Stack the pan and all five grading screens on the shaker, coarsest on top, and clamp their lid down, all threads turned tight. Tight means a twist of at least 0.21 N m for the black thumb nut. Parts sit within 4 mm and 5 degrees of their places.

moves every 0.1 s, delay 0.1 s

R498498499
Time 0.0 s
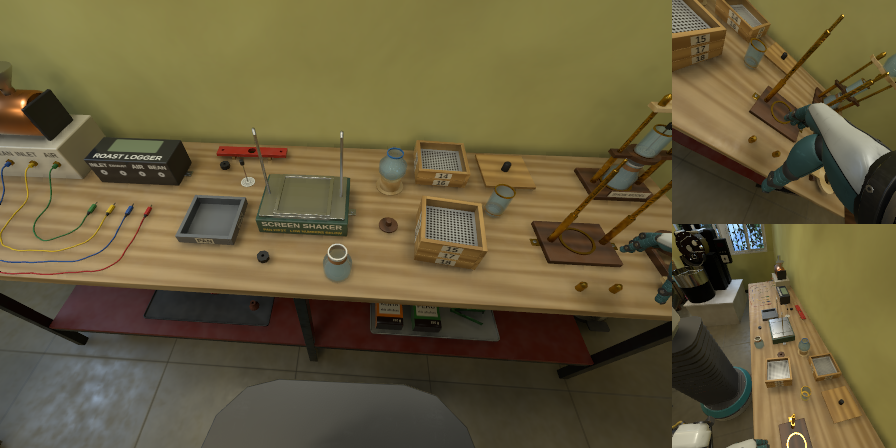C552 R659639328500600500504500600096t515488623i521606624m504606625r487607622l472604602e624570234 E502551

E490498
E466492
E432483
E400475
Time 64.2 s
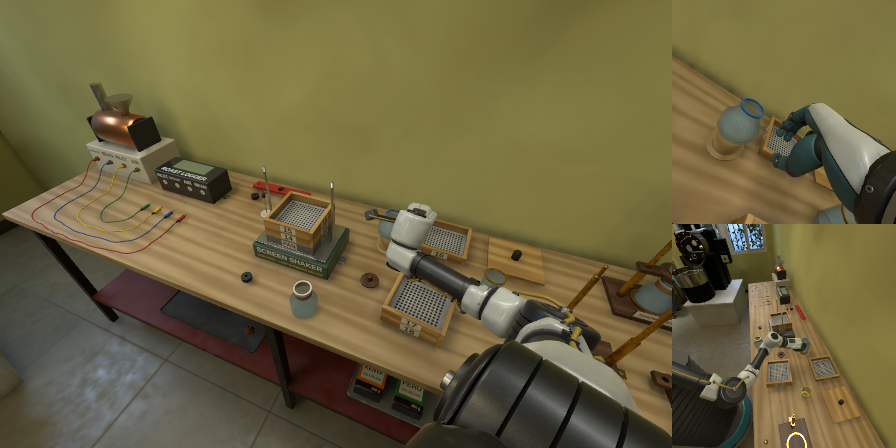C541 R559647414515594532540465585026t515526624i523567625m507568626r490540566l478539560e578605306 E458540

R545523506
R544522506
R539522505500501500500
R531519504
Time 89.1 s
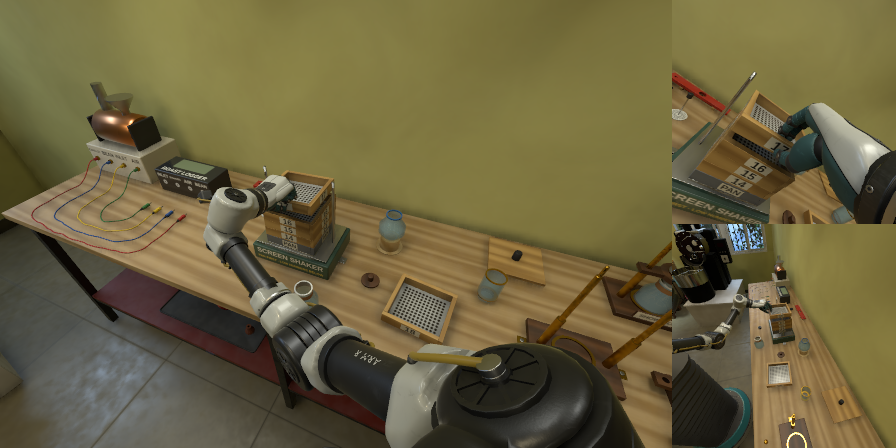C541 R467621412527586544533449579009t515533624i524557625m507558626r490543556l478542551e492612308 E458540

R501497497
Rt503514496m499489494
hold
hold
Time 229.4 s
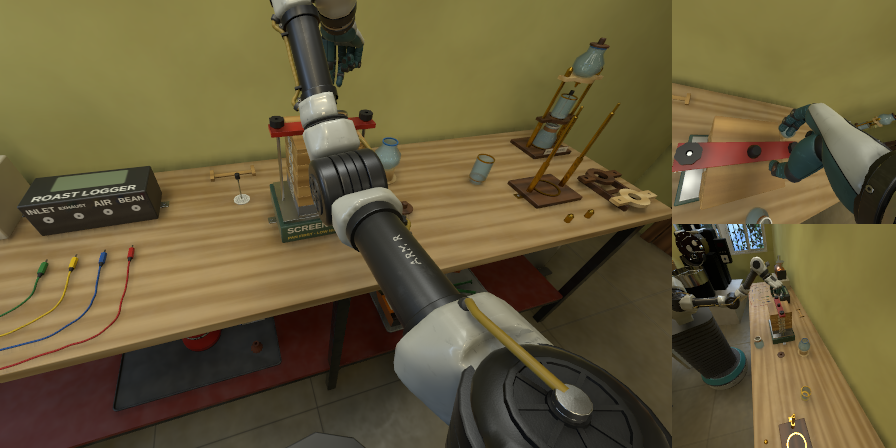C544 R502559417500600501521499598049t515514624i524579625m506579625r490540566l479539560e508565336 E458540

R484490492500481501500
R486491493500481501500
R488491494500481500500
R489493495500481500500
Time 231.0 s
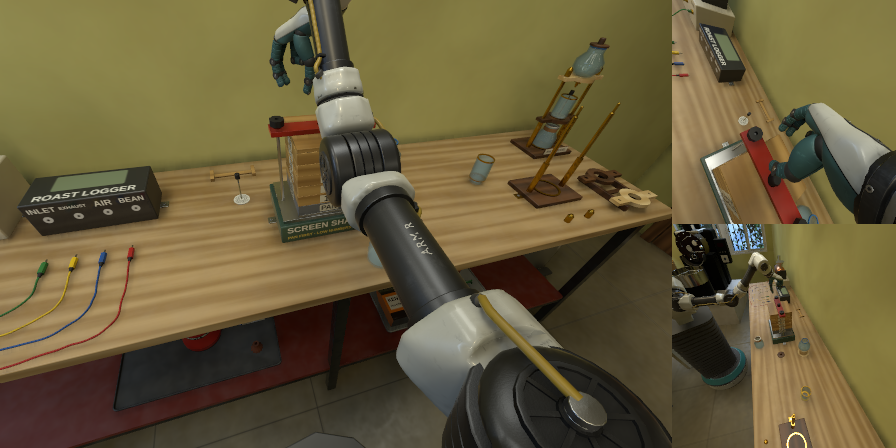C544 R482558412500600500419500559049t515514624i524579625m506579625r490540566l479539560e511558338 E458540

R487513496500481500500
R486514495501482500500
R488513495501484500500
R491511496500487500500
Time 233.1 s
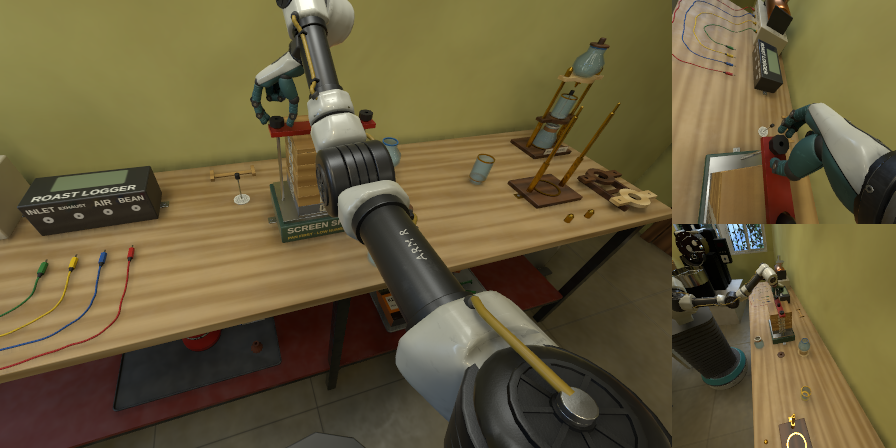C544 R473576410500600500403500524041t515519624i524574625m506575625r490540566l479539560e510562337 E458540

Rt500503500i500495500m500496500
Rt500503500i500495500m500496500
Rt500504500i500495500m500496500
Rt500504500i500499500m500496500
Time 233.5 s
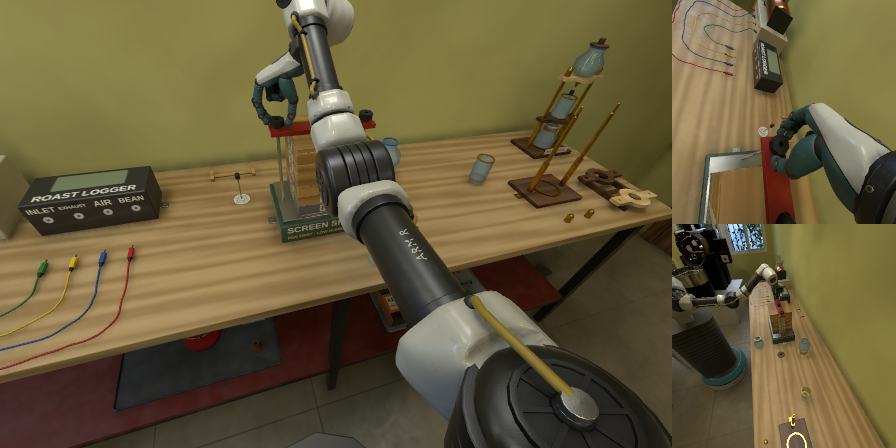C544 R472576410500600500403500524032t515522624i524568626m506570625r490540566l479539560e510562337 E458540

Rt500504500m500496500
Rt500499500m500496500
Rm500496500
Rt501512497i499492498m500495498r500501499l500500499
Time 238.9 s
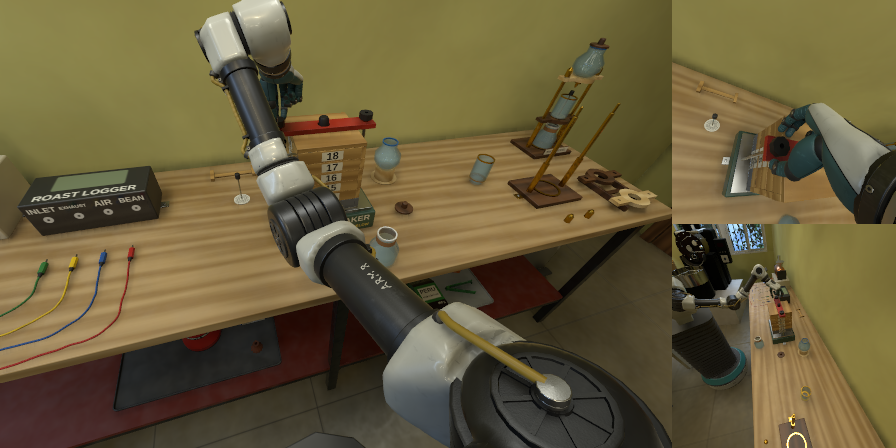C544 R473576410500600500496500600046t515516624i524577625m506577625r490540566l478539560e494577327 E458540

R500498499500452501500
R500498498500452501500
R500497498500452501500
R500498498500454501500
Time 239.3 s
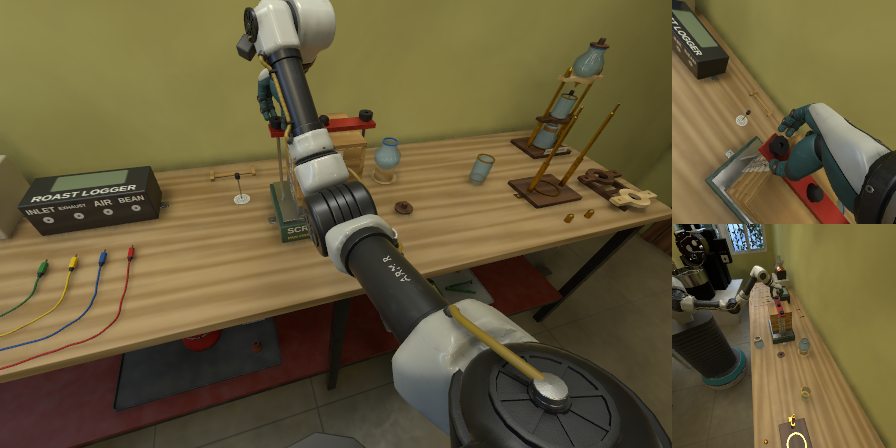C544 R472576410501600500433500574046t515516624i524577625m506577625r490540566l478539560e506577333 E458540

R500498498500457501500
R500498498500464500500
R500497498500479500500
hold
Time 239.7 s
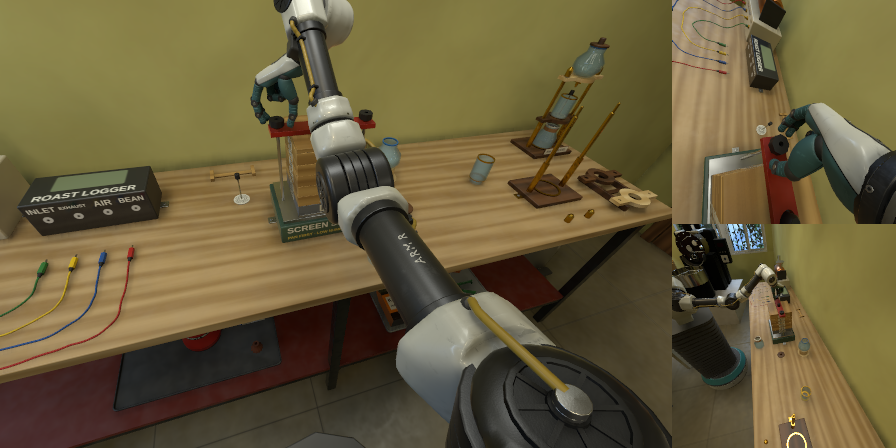C544 R472576410500600500404500527046t515516624i524577625m506577625r490540566l478539560e510565337 E458540

R500498497500499500500
hold
hold
Rt500505500i500495500m500496500
hold
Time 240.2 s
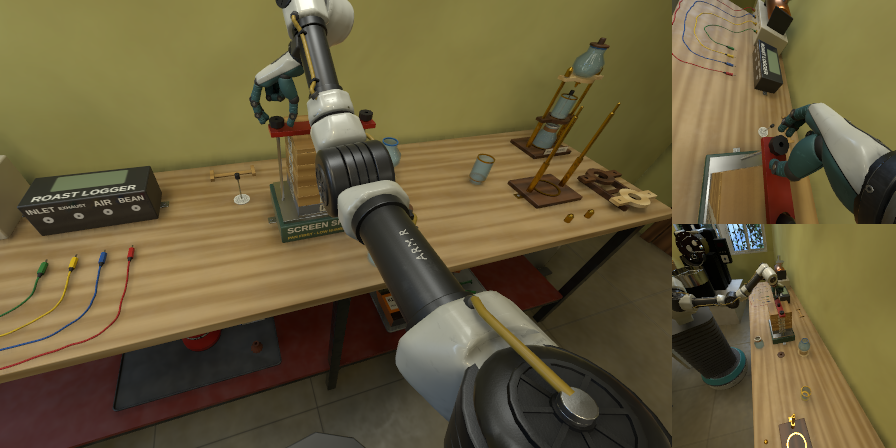C544 R472576410500600500403500524045t515516624i524577625m506577625r490540566l478539560e510562337 E458540

Rt500505500i500495500m500496500
Rt500504500i500495500m500496500
Rt500504500i500495500m500496500
Rt500504500i500495500m500496500
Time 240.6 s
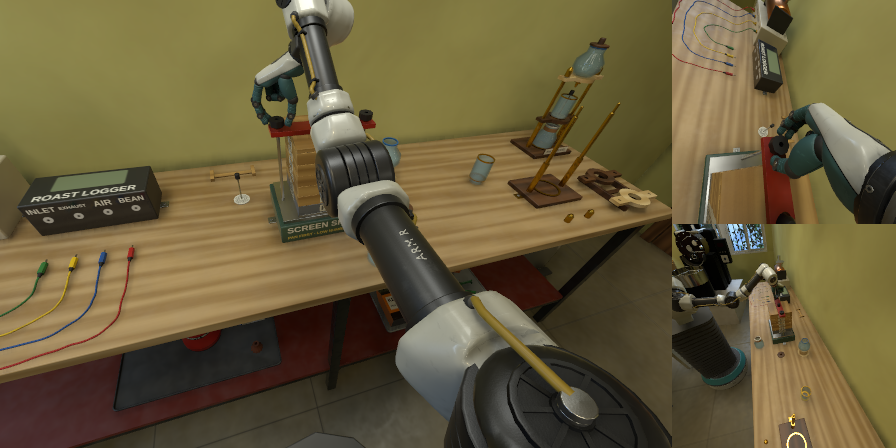C544 R472576410500600500403500524035t515522624i524571625m506572625r490540566l478539560e510562337 E458540

Rt500504500i500495500m500496500
Rt500504500i499500500m500496501
Rt500499500m500496501
Rt500499500m500495500
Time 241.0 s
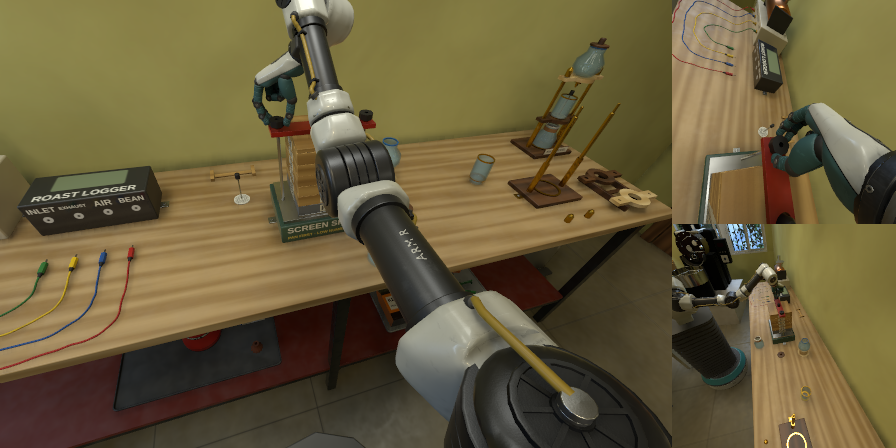C544 R472576410500600500403500524027t515525625i524568626m506567625r490540566l478539560e510562337 E458540

Rt500504499i500497499m500498499
Rt501518496i499490498m500493497r500500498l501501498
Rt502524493i499488497m500490495r500500497
Rt502522493l501501497
R500498498500504500500t502524492i498487496m499489495r500500497
R500498498500517500500t503527490i498485495m499487494r500500497l501500498
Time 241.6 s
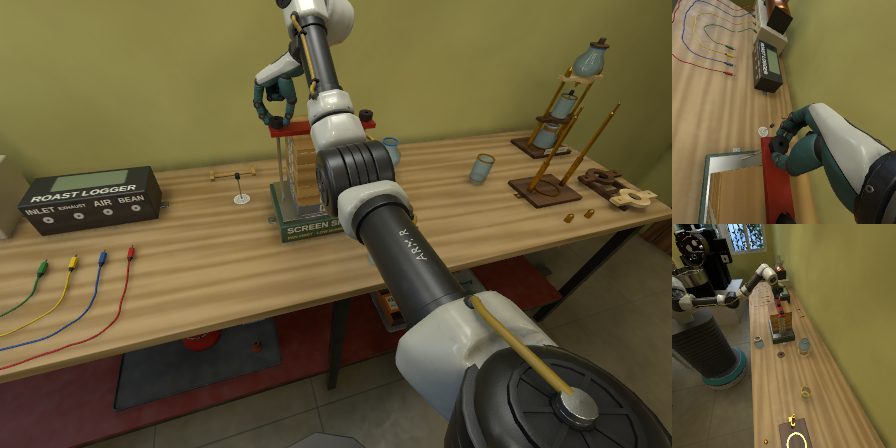C544 R472576410500600500403500524023t515528624i524567625m507565625r490540564l479540557e510562337 E458540

R500498498500530500500t503529489i498484495l500500498
R500498498501536500500t504527490i498485495m500489495r500500497l500500498
R500498498501536500500t506530488i497484495m500487495l500500498
R499498499500536500500t508534485i497482494m499485493r500501497l500501498
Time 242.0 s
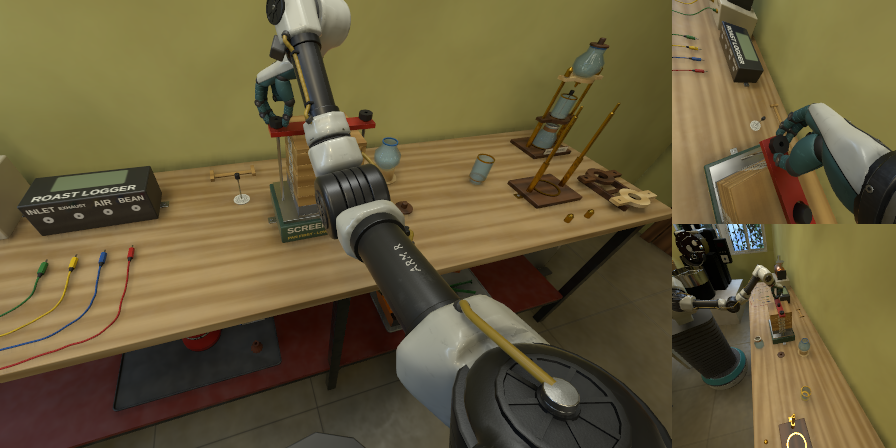C544 R472576410500600500417500556021t512529624i525566625m506564624r490540561l479540555e509572335 E458540

R499498499500536500500t508536484i496481494m499484493r500501497l500501498
R499498499500536500500l500501498
R499498499500537500500t509536483i496481493r500501498l500501498
R499498500500537499500t510536483
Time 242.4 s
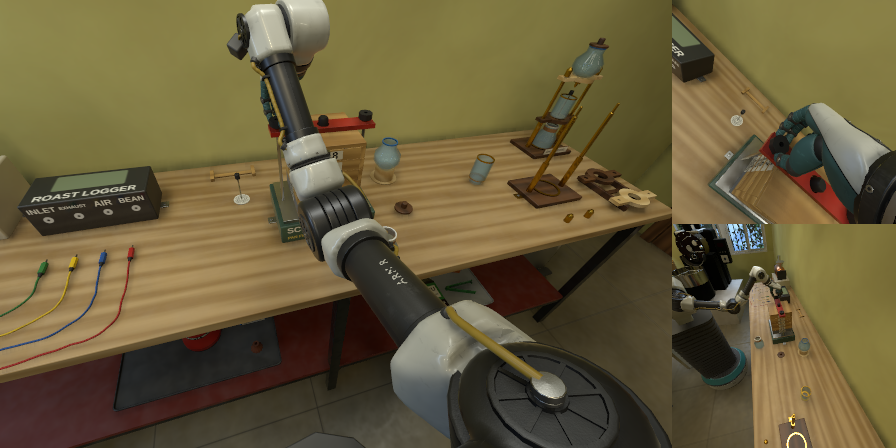C544 R472576410499600500456500590020t511529624i524565625m505563624r490541557l478541552e503579331 E458540

R499498500500536499500
R499498500500536499500t511537483r500502499
R499498500500536500500
R499498500500536500500
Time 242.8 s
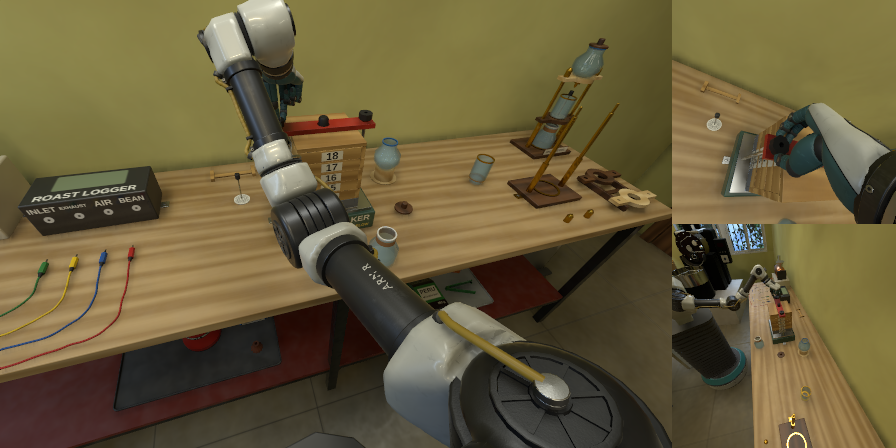C544 R473576410500600500507500600020t512528624i524565625m505562624r490542556l478542551e494577328 E458540

R499498500500536499500
R499498500500536499500
R499498500500532500500
R500498500501519500500t512538483m500486494
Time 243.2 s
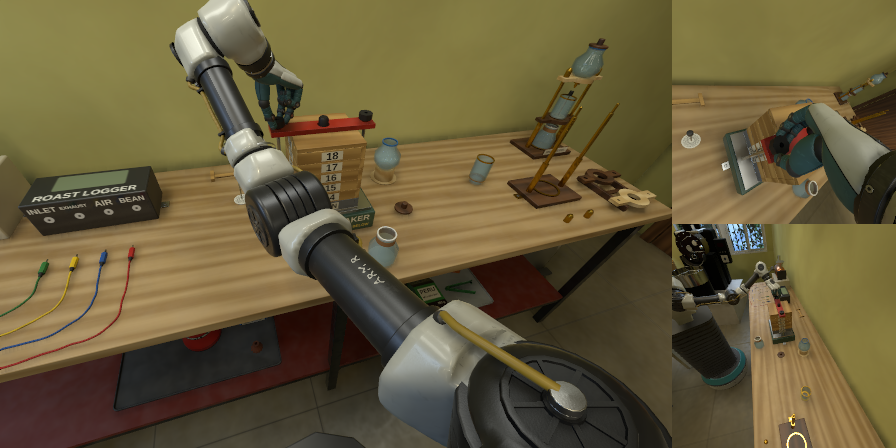C544 R473576410500600500556500583020t511528624i524564625m505562624r490543556l478542551e487568326 E458540

hold
R500498500500501500500
Rt513538482
hold
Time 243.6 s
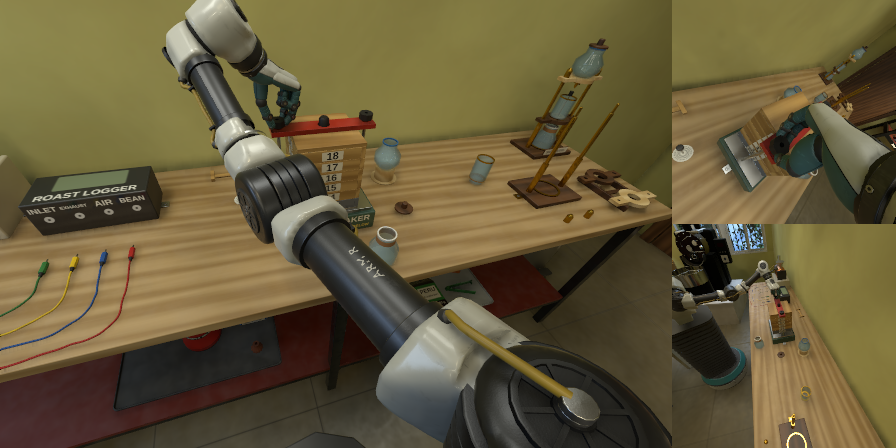C544 R473576410500600501569499572020t511528624i523565625m505562624r490543556l478542551e486563326 E458540

R500498499
hold
Rt514538482i497481493
hold
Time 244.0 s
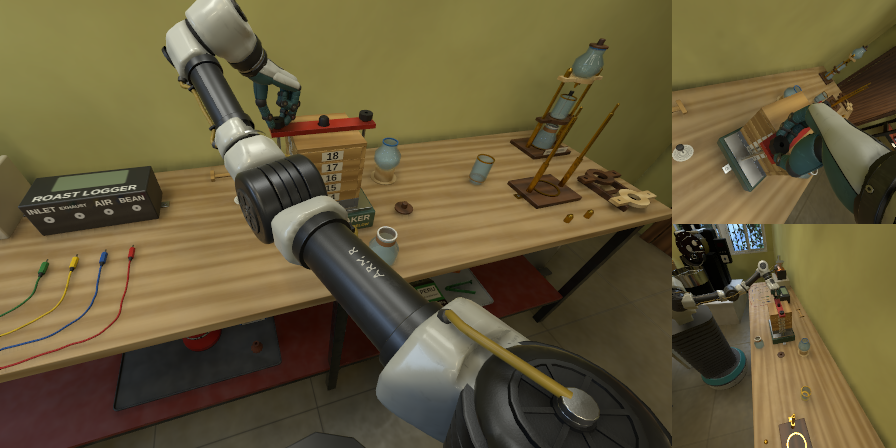C544 R473576410500600500569500572020t512528624i523565625m505562624r490543556l478542551e486563326 E458540

Rt510529489i498485495m501490496
Rt502511498i500495499m500497499
R500498501t498499500i500501500m500501500
Rt498497500i500503500m499504500
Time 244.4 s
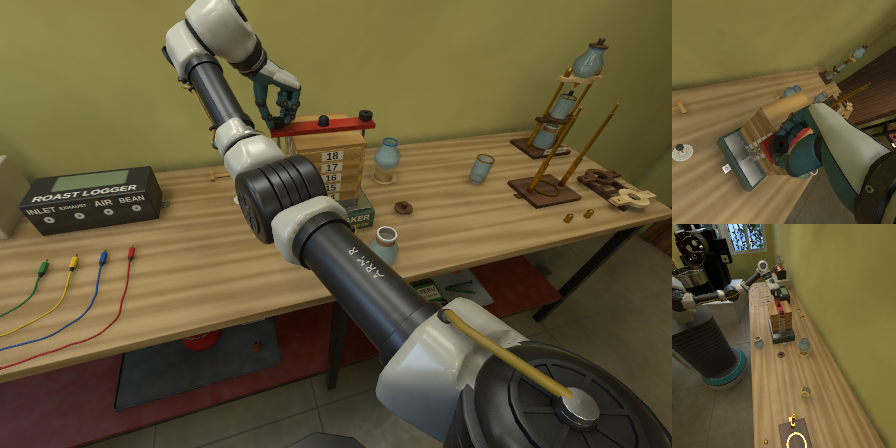C544 R473576410500600500569500572021t513528624i524566625m505562624r490543556l478542551e486563326 E458540

Rt500496499i500505500m500506500
Rt502489499i500512500m501515500r500498504l500498504
Rt504489500i500508500m501511501l500499503
Rt503493500r500498507l501498506
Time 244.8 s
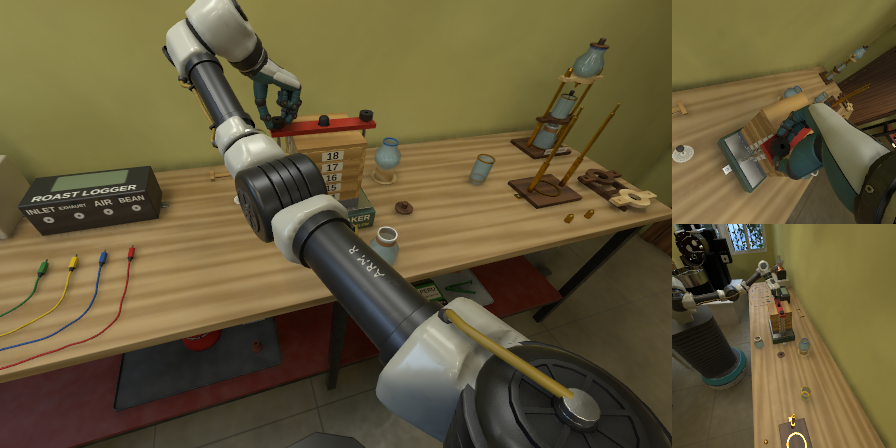C544 R473576410500600500569500572034t512521624i524571625m505569625r490543556l478541551e486562326 E458540

R500498498t502500500i500501500m501502500
Rt501502500r500500503l500500503
Rm501500500r500500502l500500502
Rr500500502l500500502
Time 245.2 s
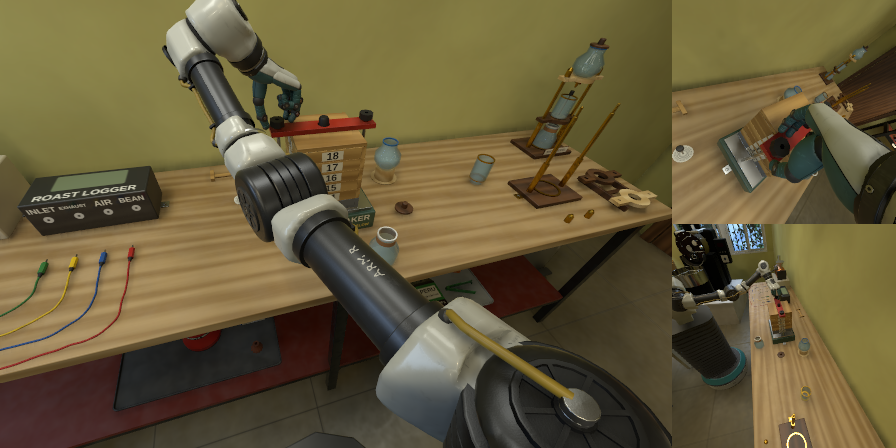C544 R473576410500600500569500572046t515516624i523576625m506577625r490541563l478540557e486562326 E458540

hold
Rr500500502
R501498497500498500500
R501499497500485500500
R501499498500471500500
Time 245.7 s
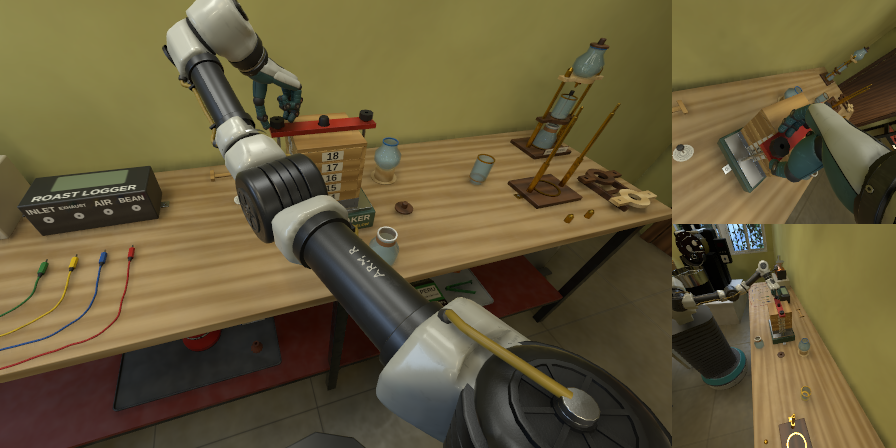C544 R473576410500600500567500574045t515516624i523576625m506577625r490541566l478539559e486563326 E458540

R501499498500462500500
R501497498500457500500
R500498498500454500500
R500498499500453500500
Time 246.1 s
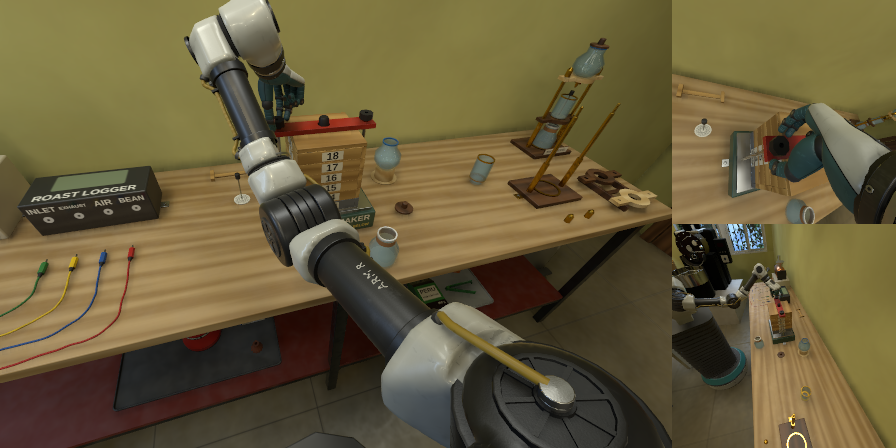C544 R473576410500600500516500599045t515516624i523576625m506577625r490541566l478539559e492575326 E458540

R500498499500452500500
R500498498500451500500
R500498498500452501500
R500497498500452501500
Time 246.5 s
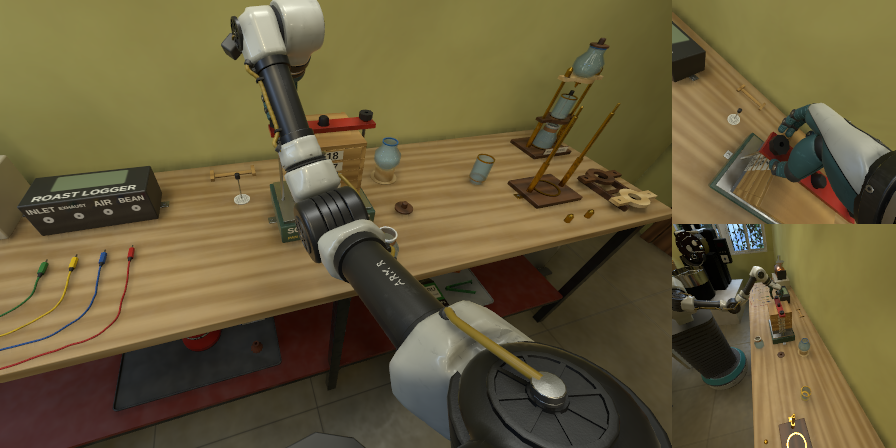C544 R473577410501600500457501590045t515516624i523576625m506577625r490541566l478539559e503579331 E458540

R500497499500453501500
R500498498500456501500
R500498498500461501500
R500498498500477500500
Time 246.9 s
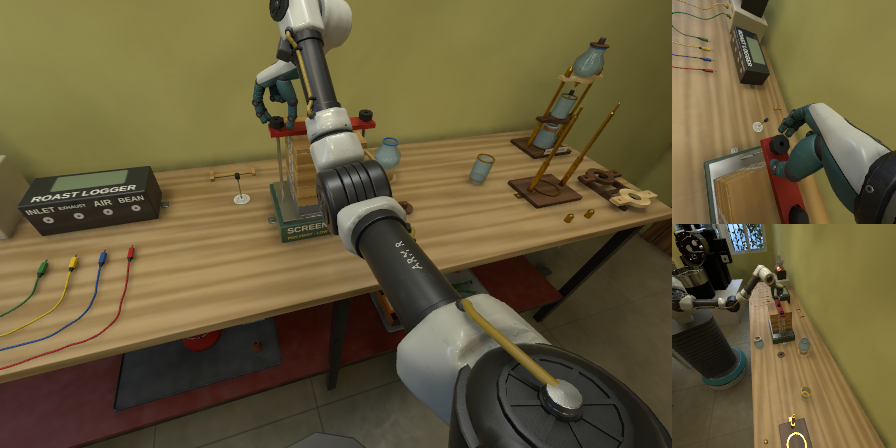C544 R473576410500600500407500537045t515516624i523576625m506577625r490541566l478539559e510569336 E458540

R500498497500492500500
R500498497500499500500
hold
hold
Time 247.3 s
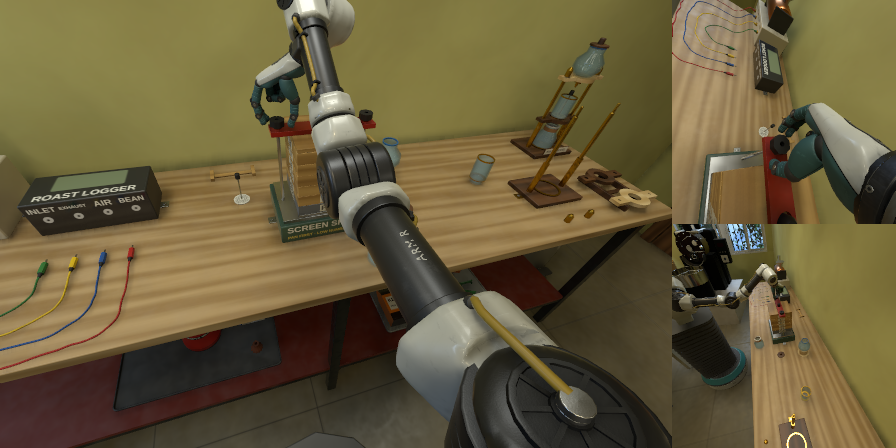C544 R473576410500600500403500524045t515516624i523576625m506577625r490541566l478539559e510563337 E458540

Rt500505500i500495500m500495500
hold
Ri500495500m500495500
Rt500503500i500495500m500495500
Rt500503500i500495500m500495500
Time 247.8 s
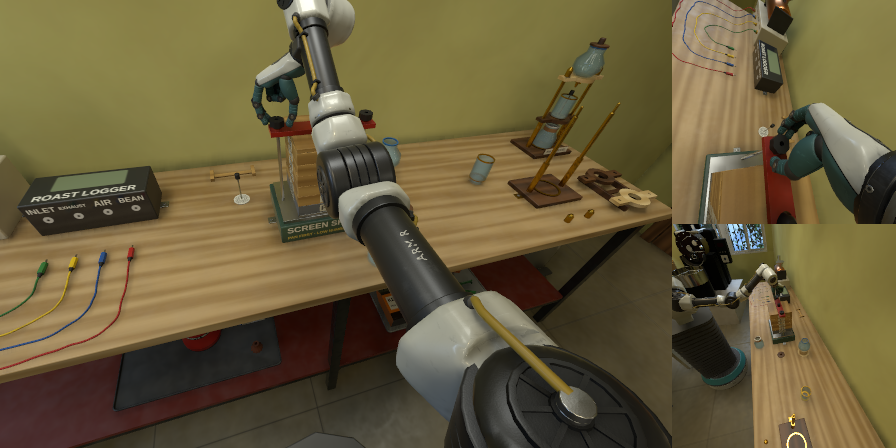C544 R473576410500600500403500524036t515520624i523572625m506572625r490541566l478539559e510562337 E458540

Rt500503500i500495500m500495500
Rt500503500i500495500m500495500
Rt500503500i500501500m500495500
Rt500503501i500501500m500499500
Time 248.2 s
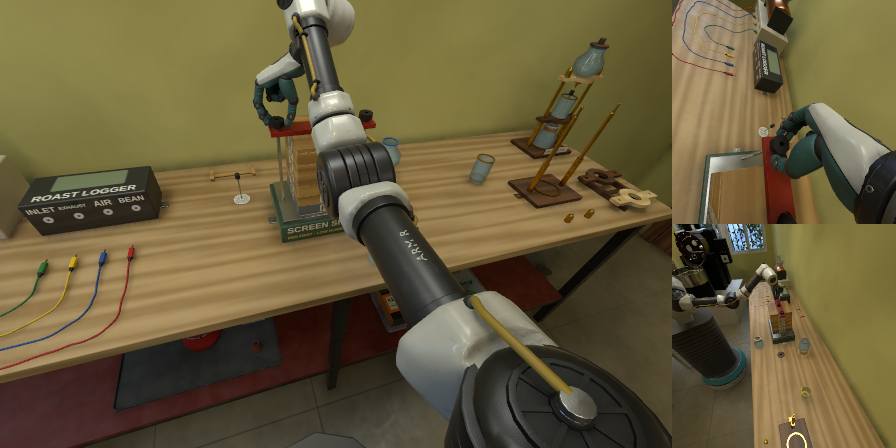C544 R473576410500600500403500524028t515523624i524567626m506566625r490541566l478539559e510562337 E458540

Rt500504501m500501500
Rt500507499i500494499m500495498
Rt502521493i499486496m499486494r500500497l501500498
Rt503533485i497479493m499480490
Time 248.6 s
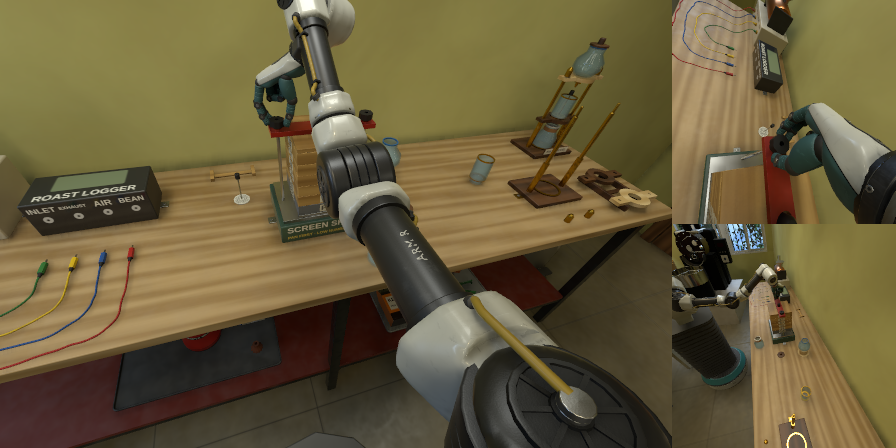C544 R473576410500600500403500524026t515526625i524568626m506567626r490541566l478539559e510562337 E458540

Rt504532487i497482494m499481492l501500497
R501498498500503500500t505534485i497481494m499481492r499500497
R501498498500516500500i497481493l500500498
R501498498500529500500r500500497l500500498
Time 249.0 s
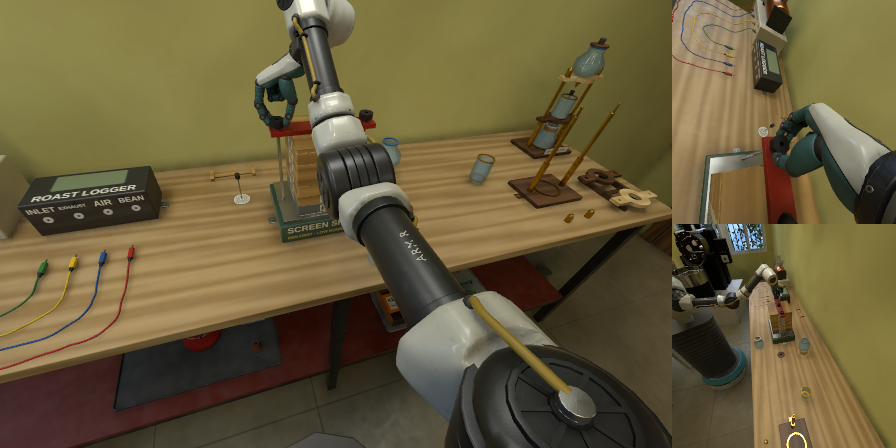C544 R473576410500600500404500527022t514528624i524566625m505564625r490541562l479539556e510563337 E458540

R500498498500535500500m500482491r500500497l500501498
R500498498500536500500
R500498499500537499500r500501497l500501498
R500498499500537499500
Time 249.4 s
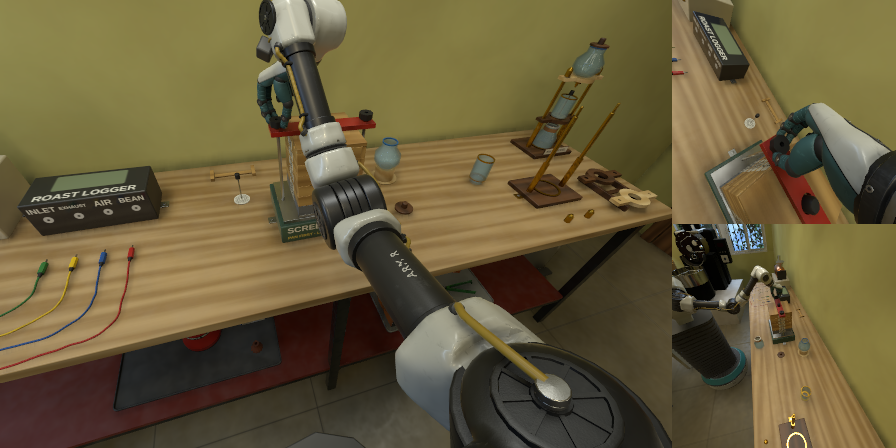C544 R473576410499600500429500570021t514528624i523566625m505563625r490541559l479540554e509575334 E458540

R500498499500536500500
R500498499500536500500t505535485m500483492r500501498l500501498
R500498499500536499500
R500498499500536499500
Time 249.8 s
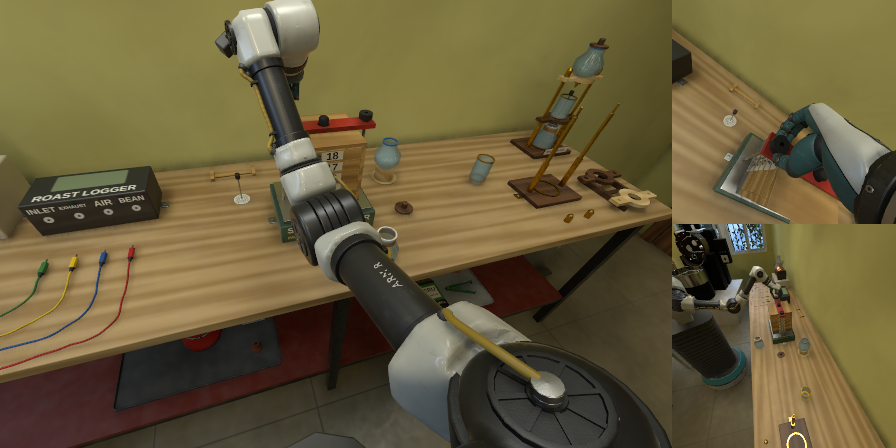C544 R473576410499600500473500596022t513527624i523565625m505563625r490542557l478541552e502579330 E458540

R501498499500537499500
R501498499500537499500
R501498499500537499500t508535484m501483492r499501500
R501498499500537499500
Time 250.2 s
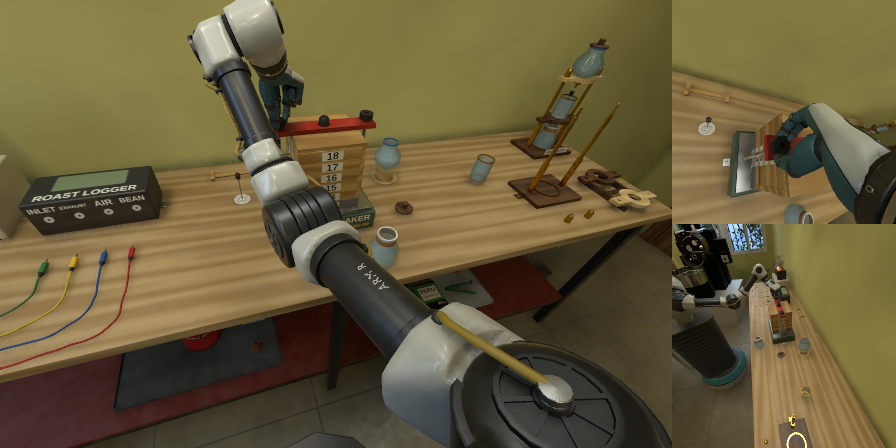C544 R473576410500600500525500597021t511527624i523564625m504563625r490542556l478542551e493576327 E458540

R502497499500537499500t511536484i498483494
R502497498500534500500
R503497497500521500500t518537484i498487495m498480491
R504497496500509500500
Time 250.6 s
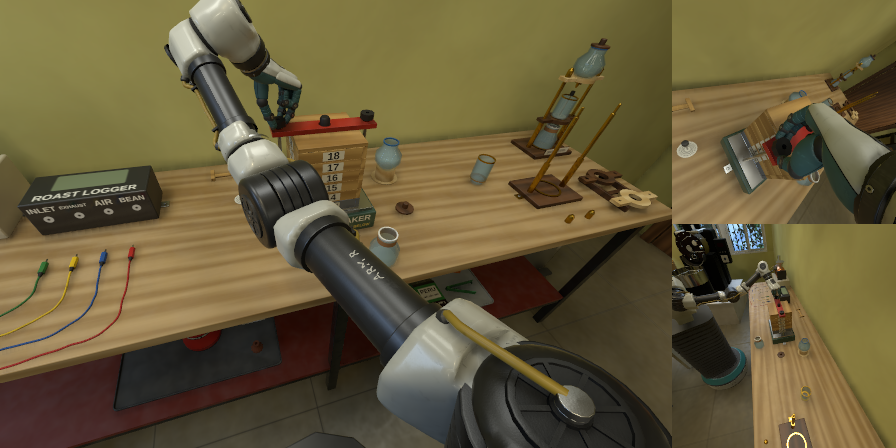C544 R473576410500600500566500575021t506527623i524560624m507566625r490543556l478542551e488565325 E458540

Rt519536484
R503497497
R501498498500500500500t519536484i496486495
hold
